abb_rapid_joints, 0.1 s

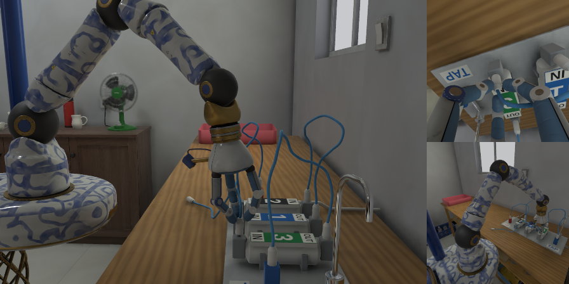R joints -6 34 -32 100 27 43 -80, 549 -154 112, 16 -5 -99, 74 66 9, 17, tips 0 -15 147, 14 8 147, -15 9 147. Torso joints 513. Base. Camera 548 -875 384, -7 98 -17, 100 7 -1
MoveAbsJ [-6.3,34.5,-32.0,100.1,26.8,43.0,-79.7], vmax, fine, tool0;
g_MoveTo 16.7;
Set_thumb [0.0,-15.0,146.7];
Set_index [14.4,8.3,147.3];
Set_middle [-15.0,8.7,146.9];
Set_torso [513.0];
Set_base [0.0,0.0,0.0];

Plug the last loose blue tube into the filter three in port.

MoveAbsJ [-6.2,34.5,-32.0,100.1,26.8,43.1,-79.7], vmax, fine, tool0;
g_MoveTo 7.8;
Set_thumb [0.0,-11.0,146.7];
Set_index [9.9,6.2,147.3];
Set_middle [-10.0,5.7,146.9];
Set_base [0.0,-0.1,0.0];
